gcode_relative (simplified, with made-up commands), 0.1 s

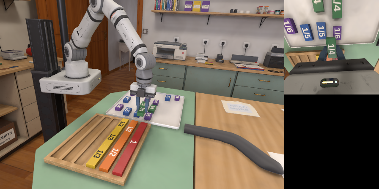R 520 -369 929, 0 1 -100, 98 -20 0, 29. Base. Camera 547 -1098 1295, -4 93 -37, 100 6 6

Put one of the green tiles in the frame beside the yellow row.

G91 G1 X-19.0 Y-9.2 Z-0.3 A0.0 B-0.3 C-0.4 S18.9
